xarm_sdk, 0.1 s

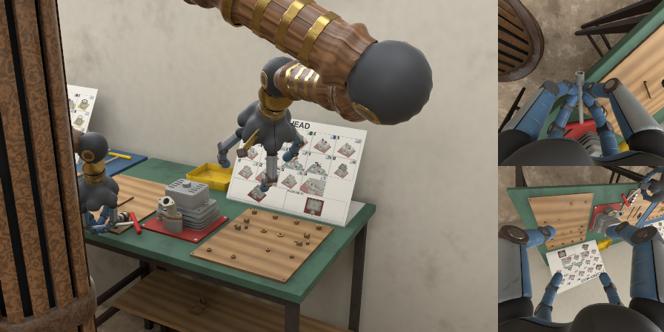R 427 -120 320, 24 52 -82, 35 74 58, 129, tips 0 -75 179, 74 0 179, 0 74 179, -74 0 179. L 230 350 27, 10 28 -96, -42 88 21, 10, tips 0 14 177, 14 -4 177, 3 -15 177, -12 3 175. Base. Camera -438 -1083 807, 61 70 -36, 75 -66 0
right.set_servo_cartesian([427.1, -119.6, 319.5, 144.8, -0.2, 154.9])
right.set_gripper_position(562)
right.move_thumb(0.0, -74.8, 178.9)
right.move_index(74.1, -0.3, 178.8)
right.move_middle(-0.2, 74.1, 178.7)
right.move_ring(-74.4, 0.0, 178.9)
left.set_servo_cartesian([230.1, 350.5, 27.4, 167.6, 12.0, -157.3])
left.set_gripper_position(42)
left.move_thumb(0.0, 14.5, 176.5)
left.move_index(14.3, -3.9, 176.9)
left.move_middle(3.2, -14.9, 176.5)
left.move_ring(-11.8, 3.2, 175.4)
base.move(0.0, 0.0, 0.0)

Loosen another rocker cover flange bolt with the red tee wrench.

right.set_gripper_position(564)
right.move_thumb(0.0, -74.7, 178.8)
right.move_index(74.4, -0.3, 178.8)
right.move_middle(-0.2, 74.4, 178.7)
right.move_ring(-74.6, 0.0, 178.9)
left.set_servo_cartesian([229.7, 348.8, 39.1, 167.7, 12.2, -157.2])
left.set_gripper_position(0)
left.move_thumb(2.0, -7.5, 161.5)
left.move_index(-20.7, 15.0, 148.9)
left.move_middle(-6.8, 19.2, 150.5)
left.move_ring(15.2, -16.8, 154.4)
base.move(-0.2, 0.0, 0.0)
